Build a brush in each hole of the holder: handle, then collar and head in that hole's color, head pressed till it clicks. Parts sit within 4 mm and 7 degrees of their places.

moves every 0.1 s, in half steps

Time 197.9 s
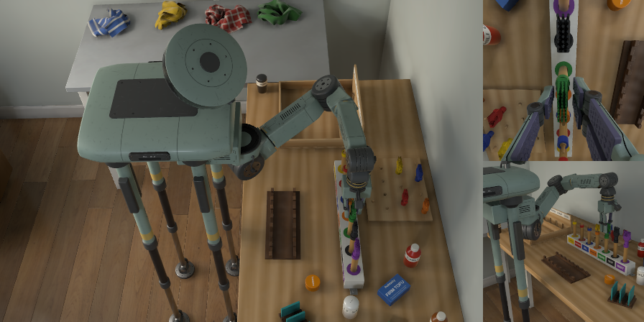C550 R564872508500600500400500502026e551829596

R501492498
R500480500
R502456501
R503434502500500500504
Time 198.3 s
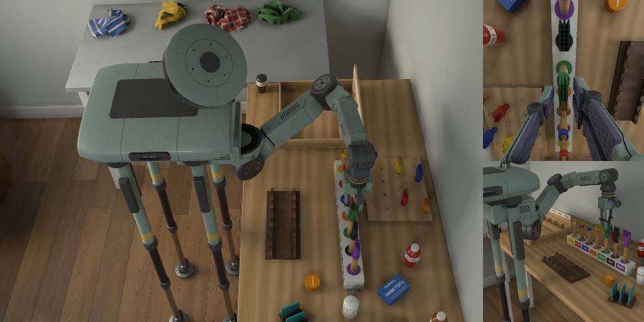C550 R564865508500600500400500502027e550827595

R530438512
R569464526
R596488535500502500500
R604498538
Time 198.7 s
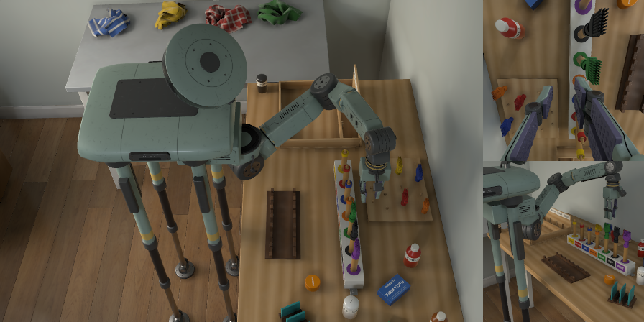C550 R580858514500600500400500503030e550826594

R604506538
R602516537501502498500
R599532537501504498500
R595544537
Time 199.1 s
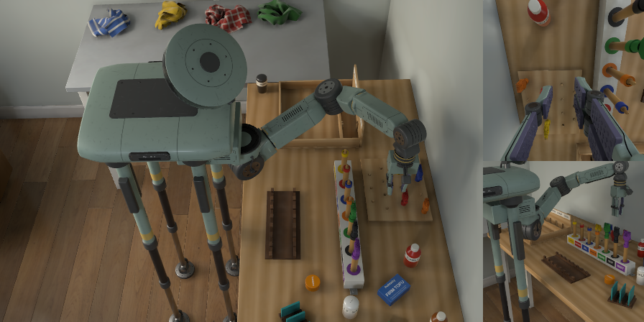C550 R601863522499600500400499505030e553831593

R590556534
R583568530501502498500
R579578528
R575580527499502497500
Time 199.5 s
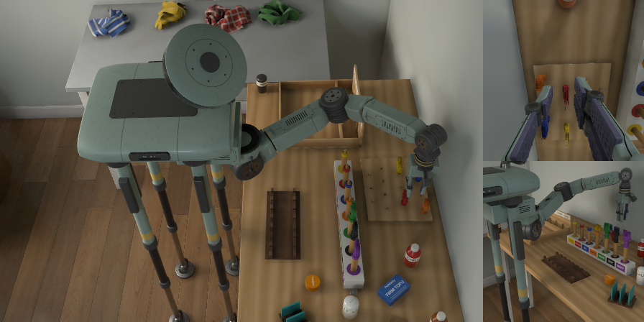C550 R619877529499600500400499506030e557838590

R569574526
R561566523501502498500
R544550516
R530534509
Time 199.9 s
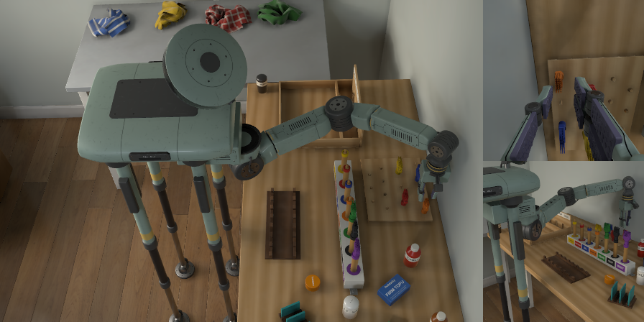C550 R630889533499600500400499507030e560846587

R516518505
hold
hold
R500510500
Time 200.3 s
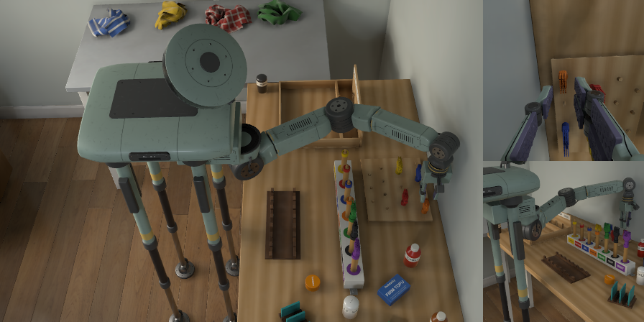C550 R631891534500600500400500507030e560847587

R500522500500498500500
R502540501500496500500
R503552499498494499500
R502550501498494499500
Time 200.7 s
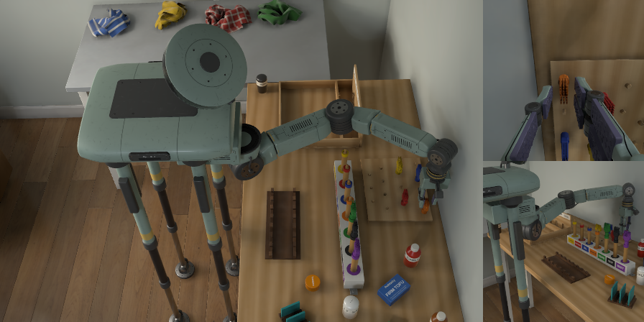C550 R632900534500600500400500504030e561851588

R500540500501496498500
R500530500
R500520500500500500477
R500512500
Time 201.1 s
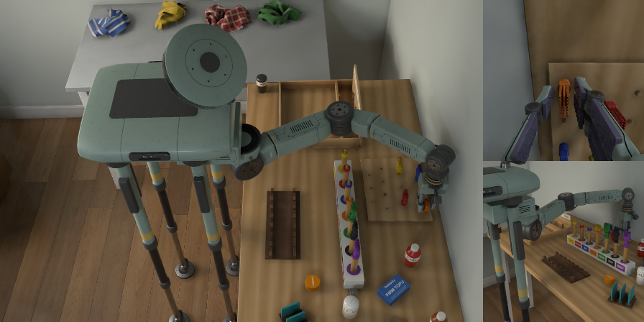C550 R632906534500600500400500503028e561854589

R500506500
hold
hold
hold
